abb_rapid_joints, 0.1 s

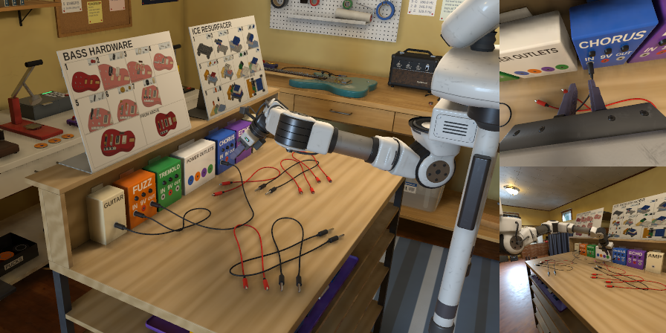R joints -35 104 98 100 116 67 -77, 881 -113 948, 62 4 -79, 7 -100 0, 22. Torso joints 621. Base. Camera 67 1304 1600, 43 -81 -39, -87 -48 3
MoveAbsJ [-35.5,103.6,98.4,99.6,115.6,67.0,-77.4], vmax, fine, tool0;
g_MoveTo 21.9;
Set_torso [620.8];
Set_base [0.0,0.0,0.0];

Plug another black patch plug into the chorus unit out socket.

MoveAbsJ [-41.5,106.8,98.2,109.4,115.9,74.9,-92.2], vmax, fine, tool0;
g_MoveTo 29.9;
Set_base [0.1,0.0,0.0];
